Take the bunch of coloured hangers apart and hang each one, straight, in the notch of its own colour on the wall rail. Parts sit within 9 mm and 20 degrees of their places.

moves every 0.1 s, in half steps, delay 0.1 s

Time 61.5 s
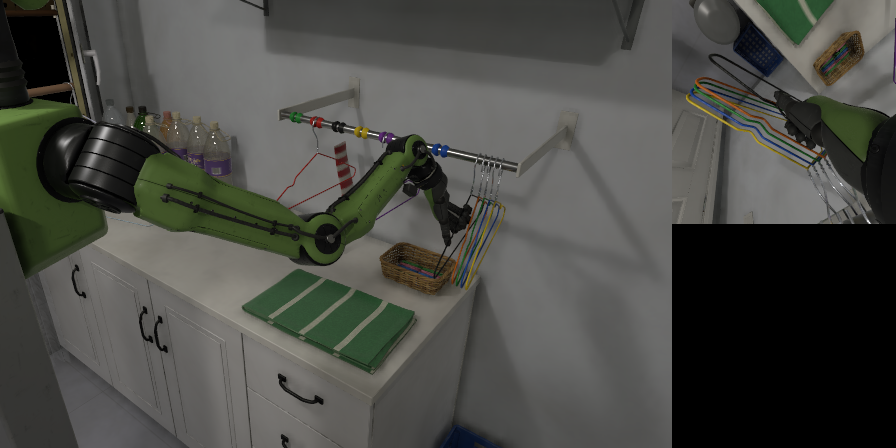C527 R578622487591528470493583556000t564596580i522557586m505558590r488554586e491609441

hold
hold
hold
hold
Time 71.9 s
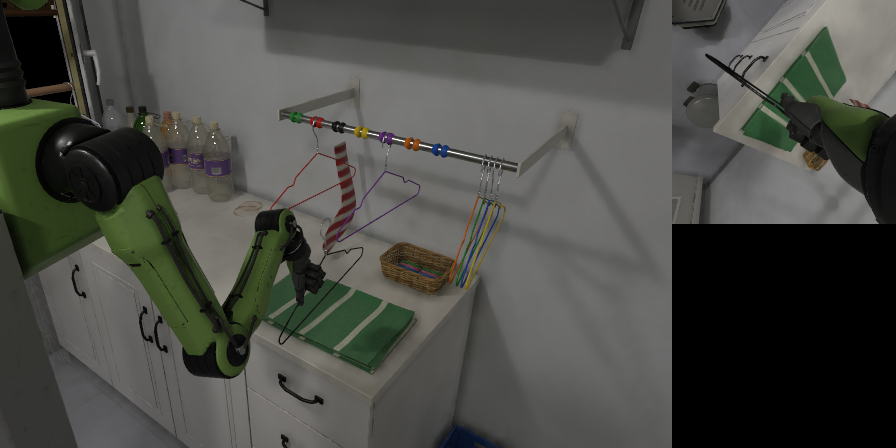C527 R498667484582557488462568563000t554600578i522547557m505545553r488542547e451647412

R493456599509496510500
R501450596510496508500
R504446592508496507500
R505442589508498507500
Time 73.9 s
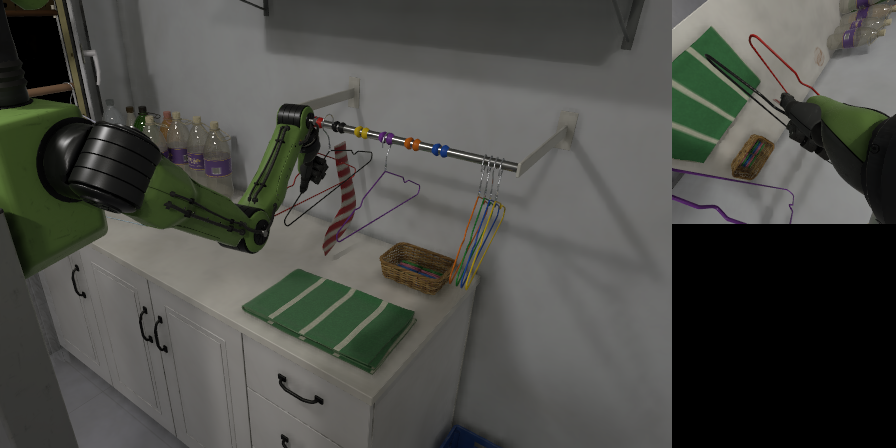C527 R499626543573568506450547572000t554600578i522547557m505545553r487542547e454620471

R516490522489498502500
R519494526485500505500
R514500522485500507500
R507510515487500508500
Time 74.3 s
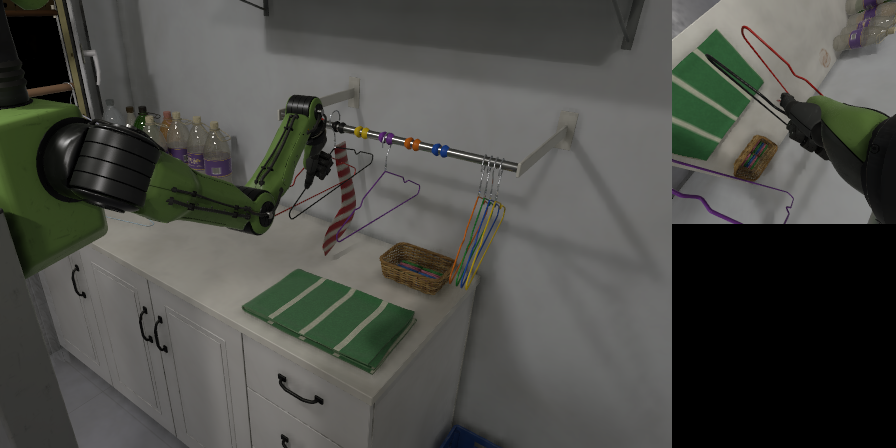C527 R502625547570571500447552567000t554600578i522547557m505545553r487542547e457613476

R501518509492502506500
R499522504494502504500
R497524501
R499522502
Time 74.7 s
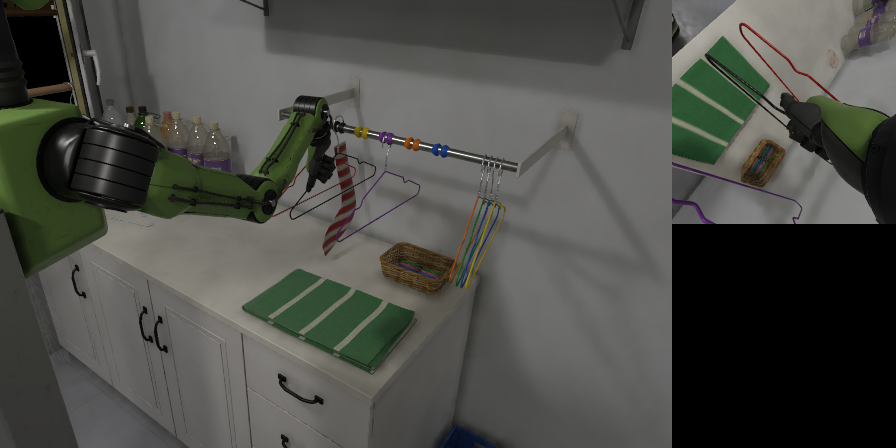C527 R503629549567574495445554564000t554600578i522547557m505545553r487542547e458607479

R499520502
R497514501
R497506501
hold
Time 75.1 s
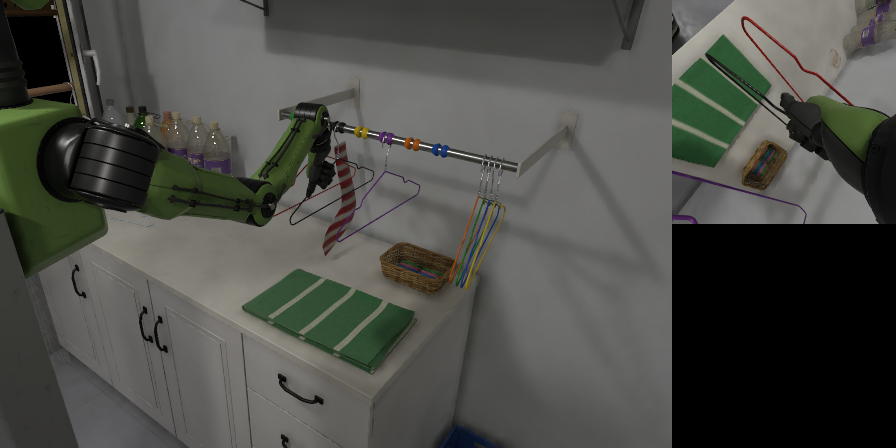C527 R503633549567574495445554564000t554600578i522547557m505545553r487542547e457609479

hold
R499496497t501499500i500500501m500500501r500499502
R499494496502502501500t505498501i500500520m500499522r501497522
R500490494t509496501i500519542m500517547r501511545
R500488494500502500500t508496501i500529541m500540552r499537553
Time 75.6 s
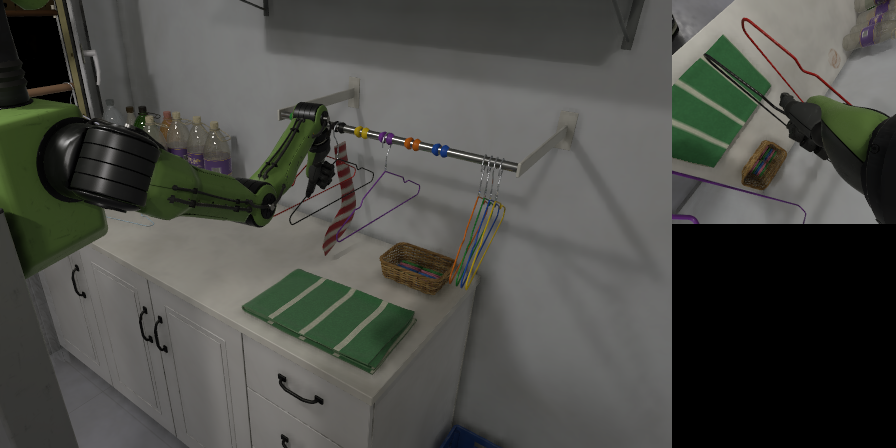C527 R503632549567574495446554565000t555600578i522545561m505543559r488539552e457609478

R498488493t506497501i501534526
R496486494501500498500i501518508m500524511
R491480497508498496500i501508502m500508502r499510502
R482476498515498493500r500504501
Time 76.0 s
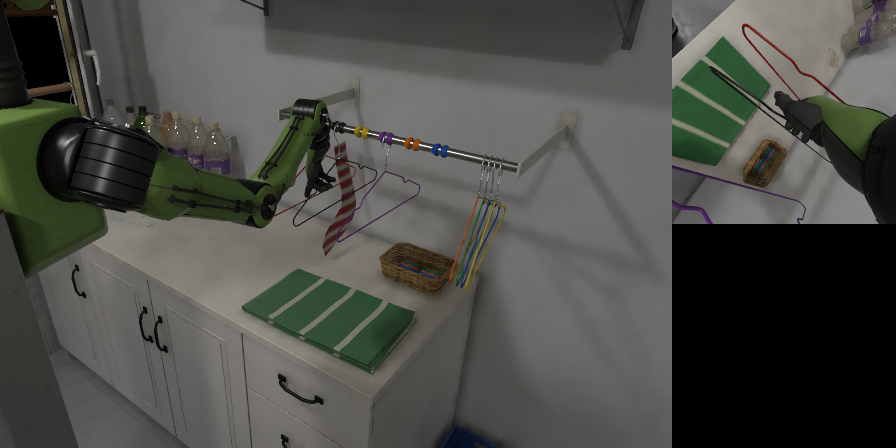C527 R502630547567574495446554565000t564595580i523578604m505581610r487574605e457610478

R475476500517496493500
R473474499517496493500
R476470490520498492500
R480468478523498489500
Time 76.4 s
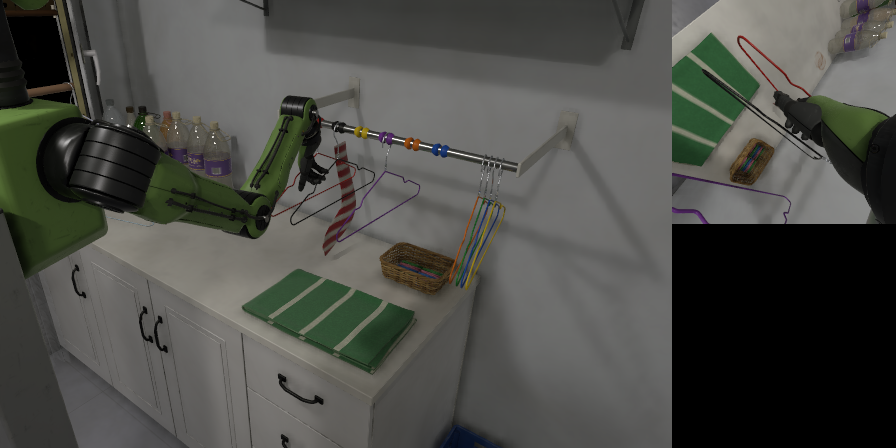C527 R498624548571570506447548570000t565595580i523580604m505584611r487578606e454615476

R481466468524496487500
R483468464521496488500
R489480477
R496494492503500499500
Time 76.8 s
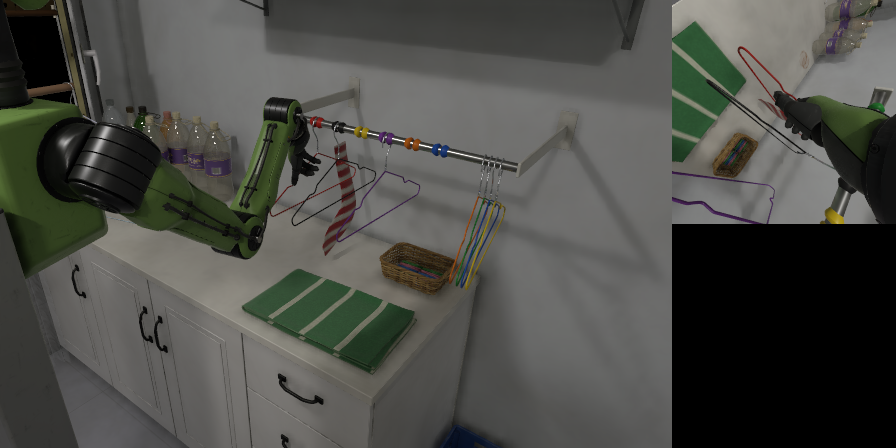C527 R493617542576562519449540576000t565595580i523580604m505584611r487578606e451624470

R502500501
hold
hold
hold
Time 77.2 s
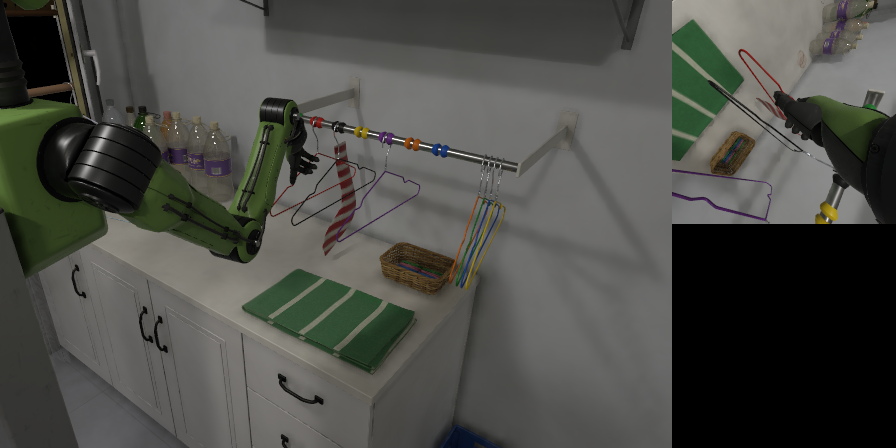C527 R493616541577561519449539577000t565595580i523580604m505584611r487578606e450625469

R510498491501502496500i499481487m500479485r501480485
R524498481500504494500i499494496m500493495r500494495
R536496468500504489500t499501500i500496498m500495497r500496498
R549492458499506485500t497502500i500496497m500496497r500496497
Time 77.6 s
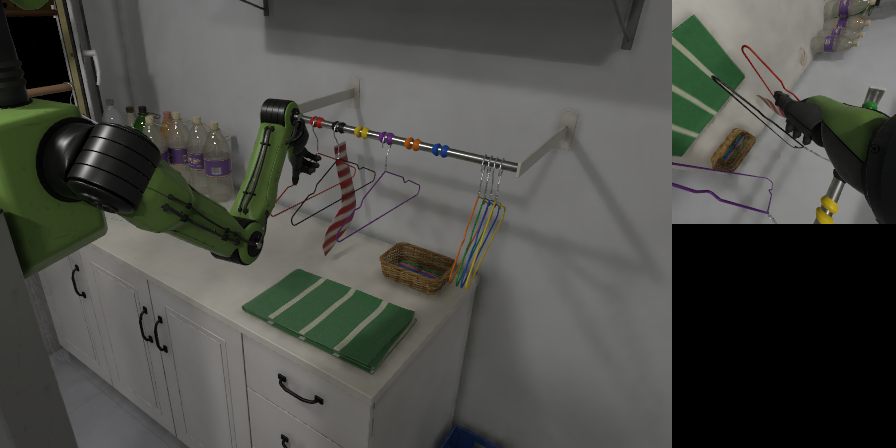C527 R495615539578559518451540578000t565595580i523567597m505570602r487565597e452625468

R561490445498508480500t496502499i500495496m500494496r500495497
R571490436495510477500i500494496m500494495r500495496
R576490433493510477500t497501499i500495495m500494495r500495496
R580490435491512478500t495502499i500495495m500494495
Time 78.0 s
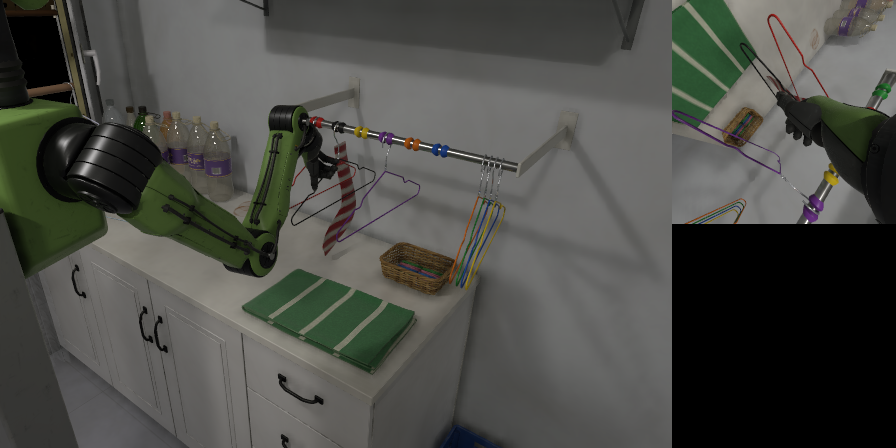C527 R508613528587548513461547579000t561598579i523565595m505567600r487563596e460628459

R582494435486512480500m500496496r501497497
R583500438483512481500t496502499i500497497m500497497r501497497
R586504441480512485500i500498497m500497497
R587508444479514488500i500498497m500498497r500498498
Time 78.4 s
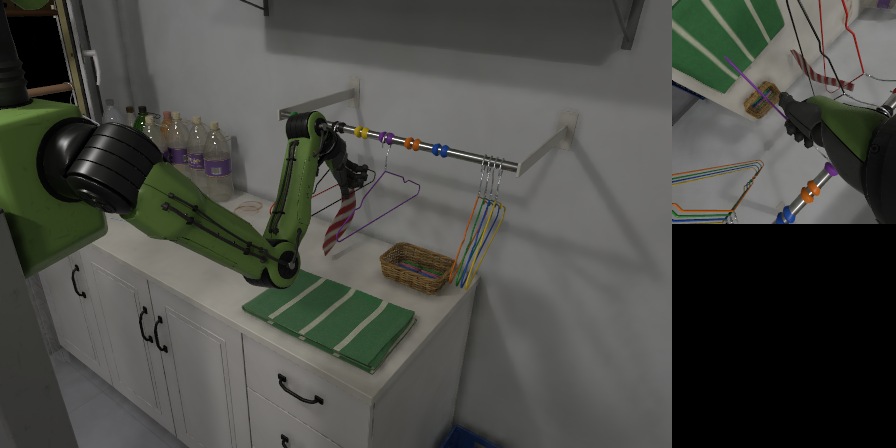C527 R526612514594535502476559577000t556599578i523559589m505560594r488558591e472627448

R587512446477514492500t499500500i500498498m500498498r500498498
R587516446479514495500i500499498m500498498
R587518446480514495500t509496502i499500500m500500499r500499497
R586518447480512495500t510496502
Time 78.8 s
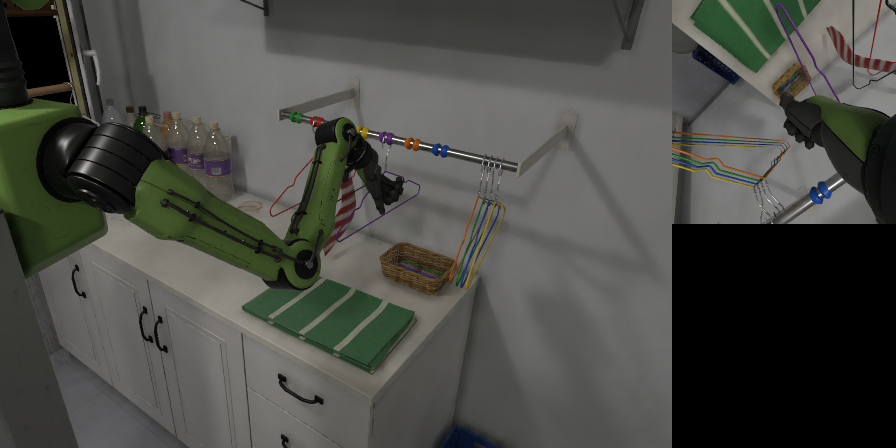C527 R545614501595528487487572568000t554600578i523557586m505557591r488555588e481622440

R586518447482512496500
R585518451487510495500
R575518456489508496500
R559514464491506497500
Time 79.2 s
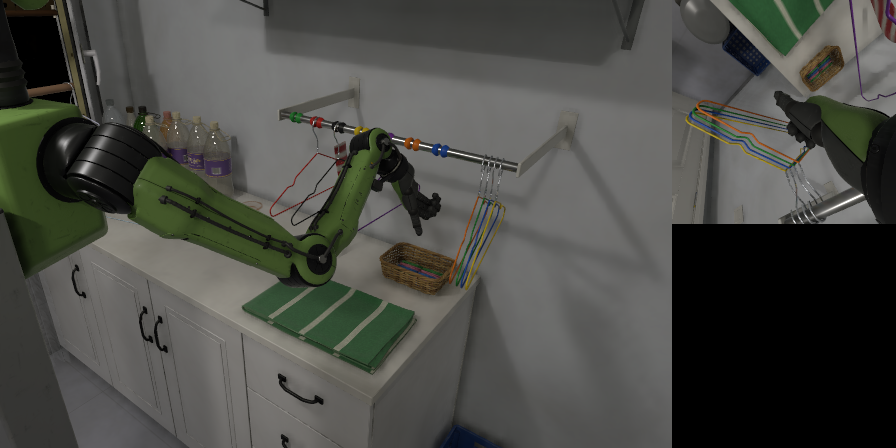C527 R564618490594523476495581559000t564596580i522557586m505558590r488555586e488617435

R543510473495504496500
R530506481497502497500
R514504490
hold
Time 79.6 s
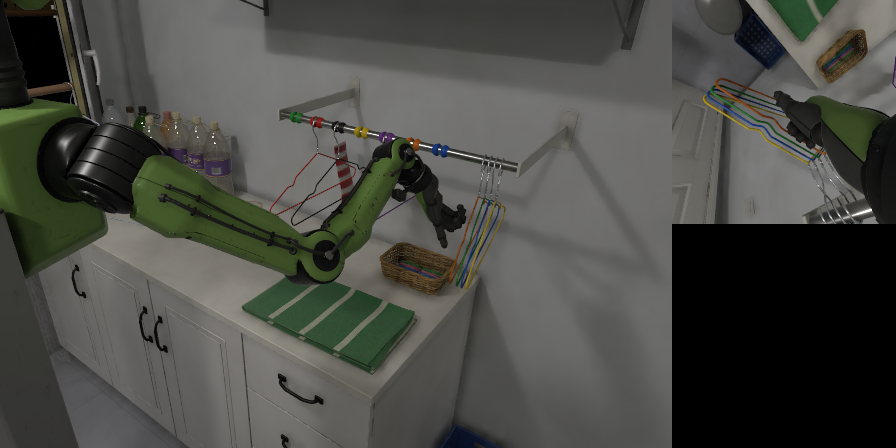C527 R575620483594520471499584555000t564596580i522557586m505558590r488555586e491614433

hold
hold
hold
hold
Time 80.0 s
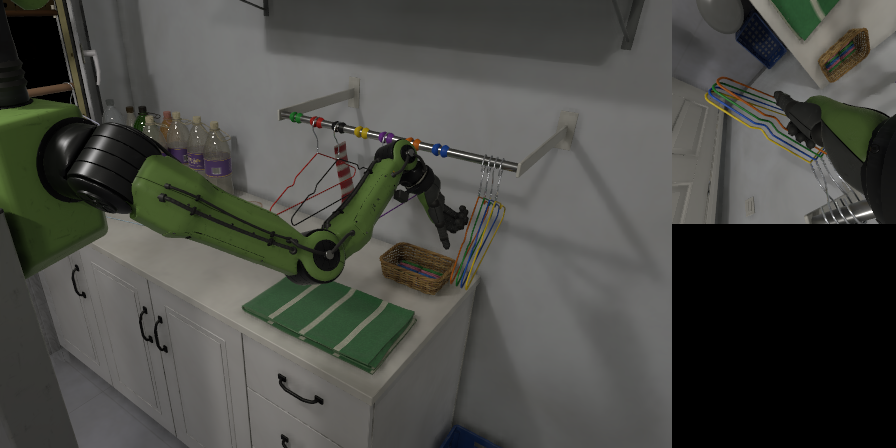C527 R575620482594519471499584555000t564596580i522557586m505558590r488555586e491614432

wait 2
R501508503499500504500
R506518506498500506500
R511528510498498506500
R515536512498498506500
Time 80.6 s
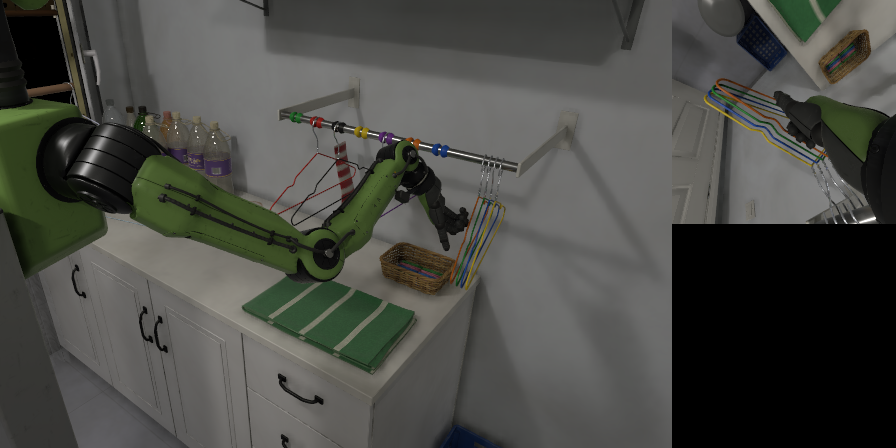C527 R576622483593521471498584554000t564596580i522557586m505558590r488555586e491613434

R516532510498498506500
R518524504
R520514498
R517502495501500498500
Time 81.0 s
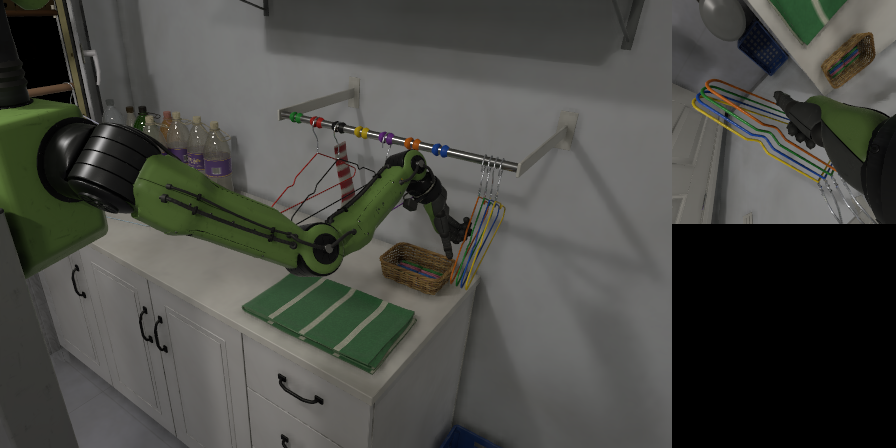C527 R579629485593524472494585553000t564596580i522557586m505558590r488555586e491612437

R510492495
R504486495
R501482496
R500480500500500500500
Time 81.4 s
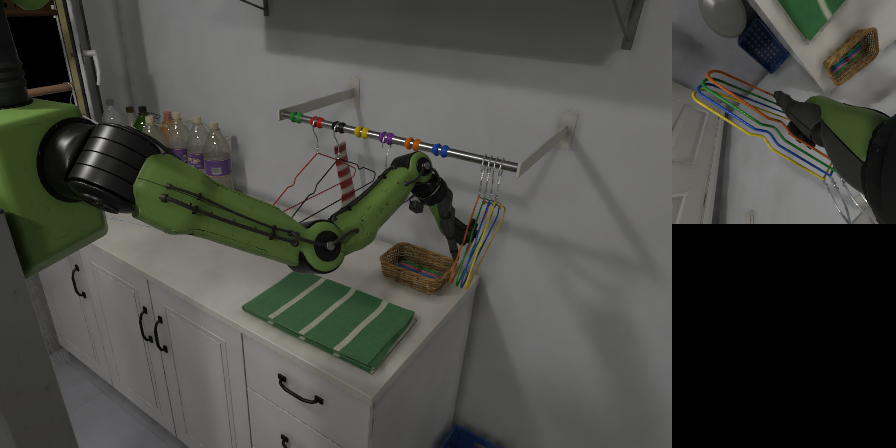C527 R582628483593523472495585553000t564596580i522557586m505558590r488555586e491611437

R497480501500502500500
R495480502501502503500
R490484505502504505500
R483488505504506506500
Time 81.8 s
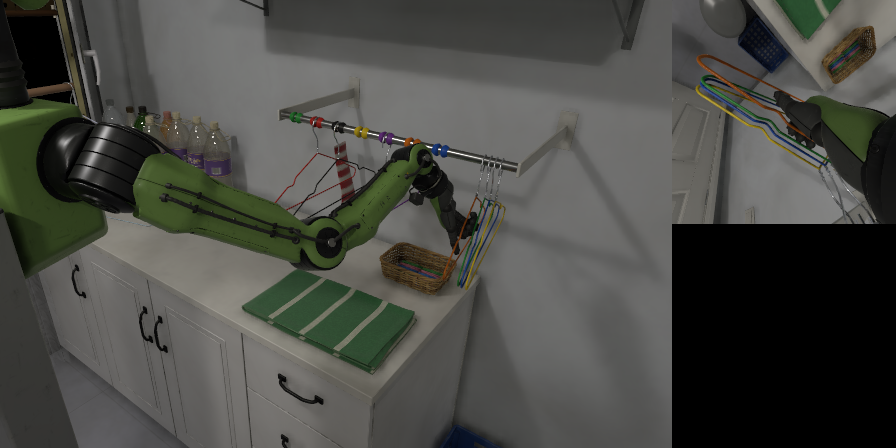C527 R582624484593524471495585553000t564596580i522557586m505558590r488555586e492610438

R485492505504506506500
R490494505502504505500
R493496502
hold
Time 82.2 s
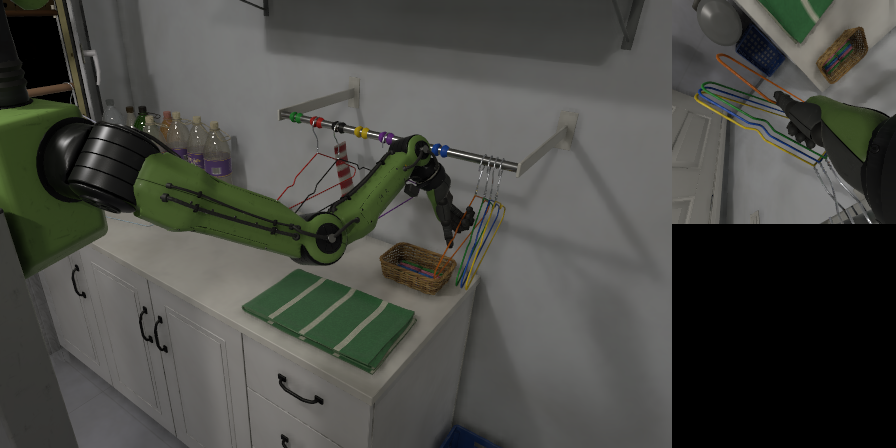C527 R579622485590528468494583555000t564596580i522557586m505558590r488555586e492609440

hold
hold
hold
R500500500
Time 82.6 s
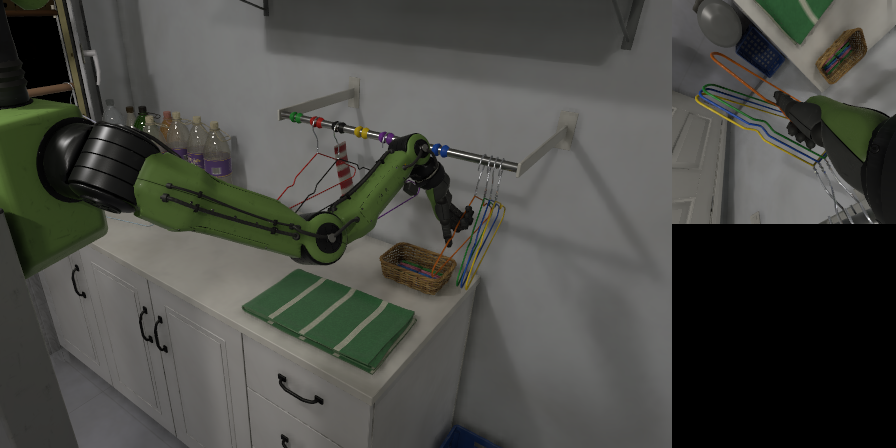C527 R579622485590529467494583555000t564596580i522557586m505558590r488555586e492609440

hold
hold
hold
R502502501499502502500i501495490m500494488r500494489
R504504501
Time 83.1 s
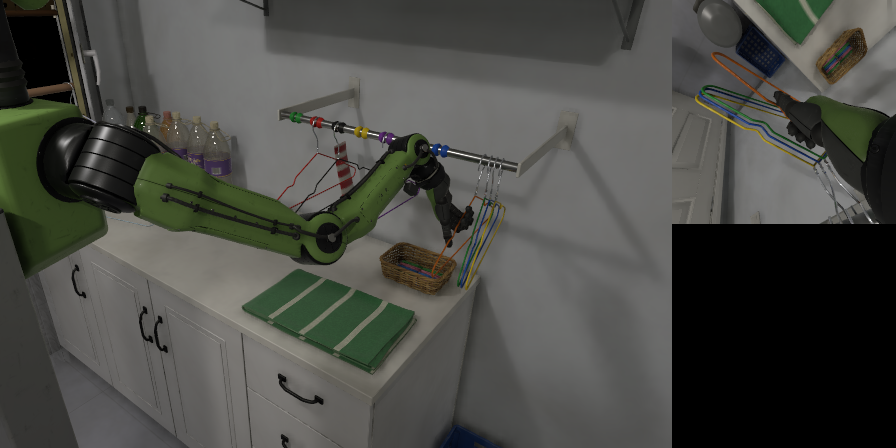C527 R579622485590529467494583555000t564596580i522557586m505558590r488555586e492609440

R506506502499502504500i500495489m500494488r500494488
R506506502500502506500i500495489m500495488r500495488
R505506504500502506500i500500499m500500499r500500499
R505508504500500506500t498501500i500500499m500500499r500500499
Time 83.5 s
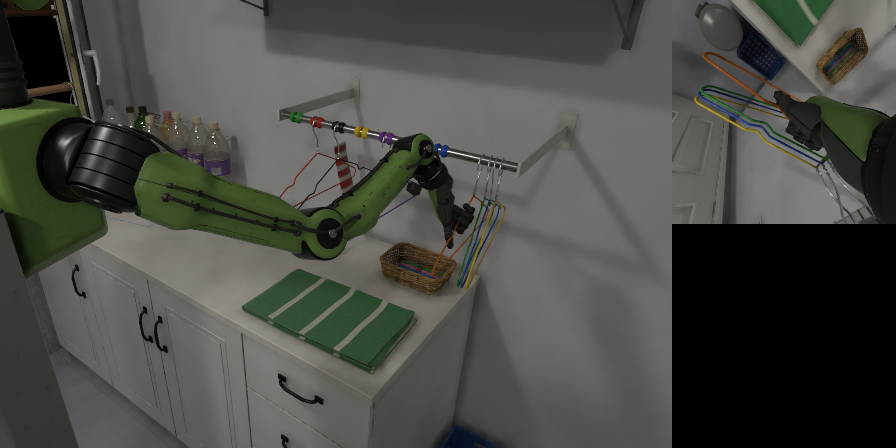C527 R580623485589531466492583555000t564596580i523550572m505550574r488547570e492607442

R503506503498500506500i500500499m500500499r500500499
R502506501i500500498m500500498r500500498
R502504501501502503500t498501500i500500497m500500497r500500498
R502502501501502503500m500500497r500500498
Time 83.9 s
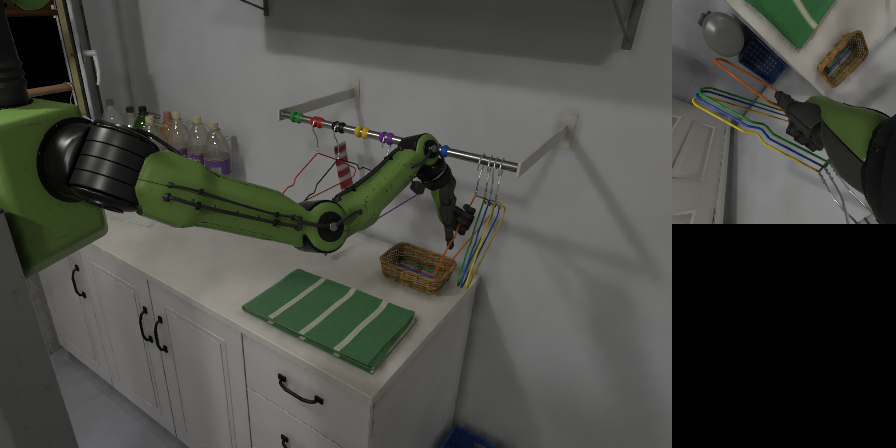C527 R581625485587534465489583554000t563597580i523550570m505550572r488547569e493605444

Ri500500497m500500496r500500497
R499502502499500502500i500500497m500500496r500500497
Ri500500497m500500497r500500497
R500502500499500502500i500500497m500500497r500500497
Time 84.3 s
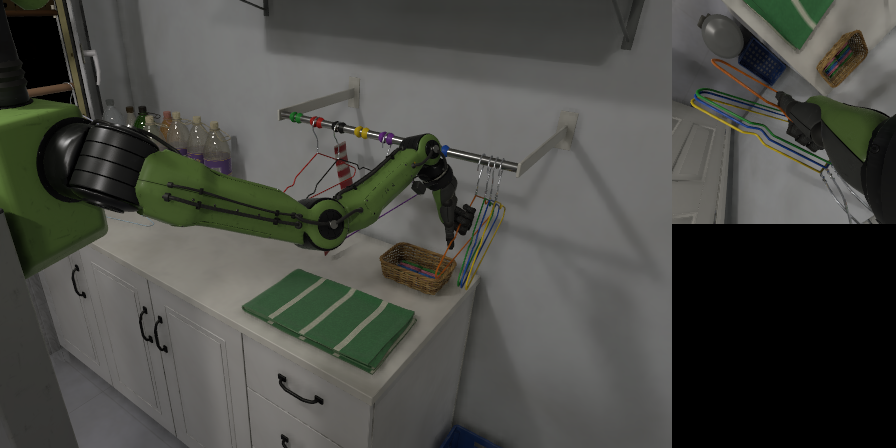C527 R581626485586536465488583555000t561598580i523551567m505550568r488547566e493604445

R502502501i500500497m500500497r500500497
Ri500500497m500500497r500500497
R499500502499500502500i500500497m500501497r500500497
R499502502m500501497
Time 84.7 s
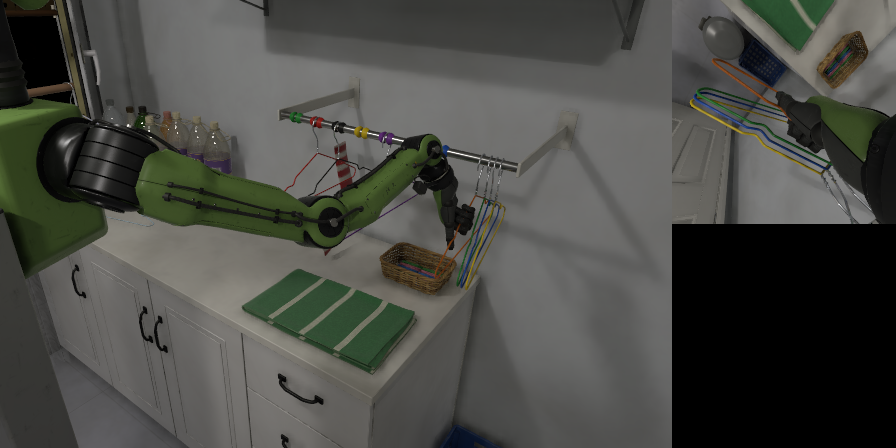C527 R581626485586537465487583555000t561598580i523550563m505550564r488547562e493603445

Ri500501497m500501497r500501498
R500502500i500501497m500501497r500501497
R500502500499500502500m500501496
Ri501501497
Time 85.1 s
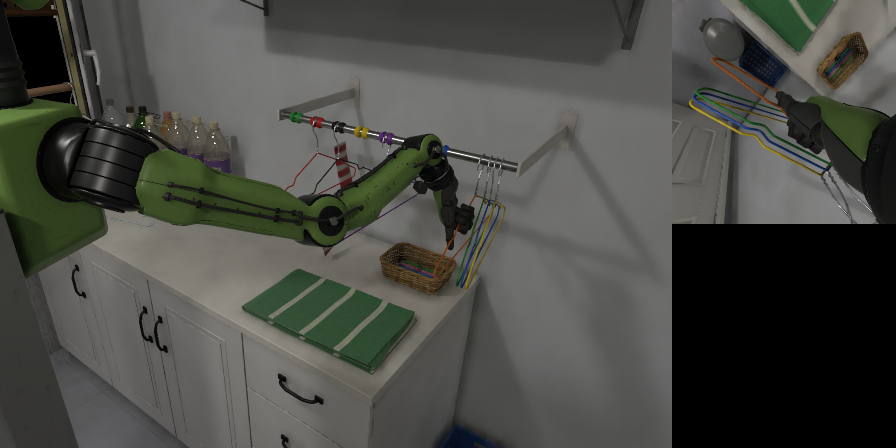C527 R581627486586537465486583554000t561598580i522549561m505549563r488547559e493603446

Ri501501497m500501496r499501497
R499502502
R499502502501502503500i500501497m500501496
Ri500501497r500501497
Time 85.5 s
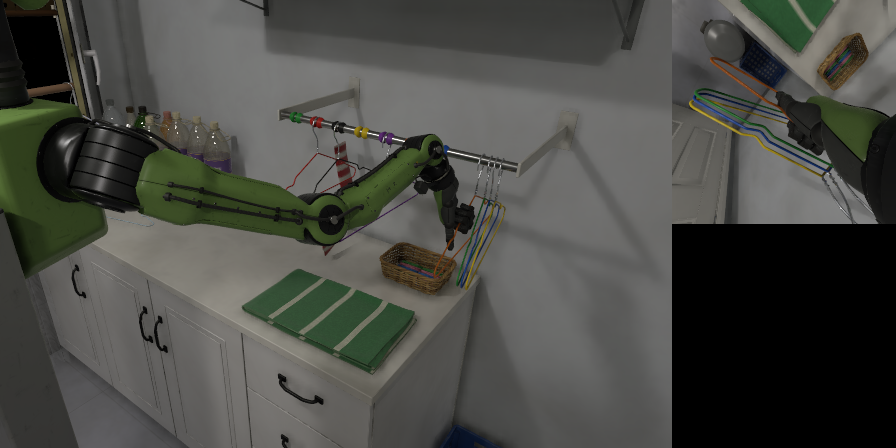C527 R581627486585538465486583554000t561598580i523548559m505548560r487546557e493602446

R500500500i500501497m500501496
Ri500501497r500501497
R500500500i500501497m500501497r500501497
R500502500499500502500m500501497
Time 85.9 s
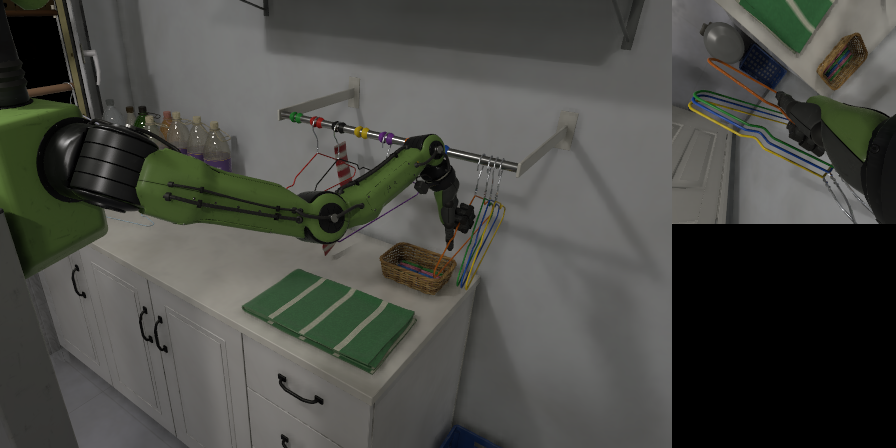C527 R581628486585539464485582555000t561598580i523547557m505546557r488545556e493601447

Rm500501497r500501497
R501500503m500501497
R499502502m500502497r500501497
R499502502499500502500
